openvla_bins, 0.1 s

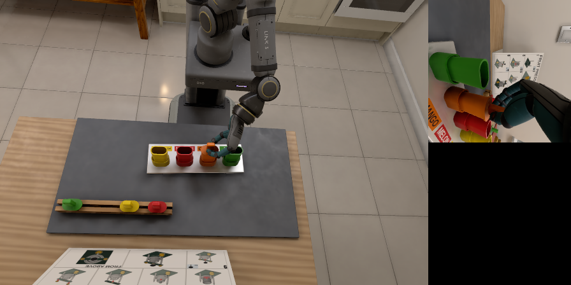R -7 15 730, -80 31 52, 4 88 -47, 7, tips 11 30 104, 19 49 105, 5 49 105. Base. Camera 782, 10 -44 -90

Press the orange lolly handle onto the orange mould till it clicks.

128 128 127 128 128 128 27 128 127 128 128 129 128 128 129 128 128 128 128
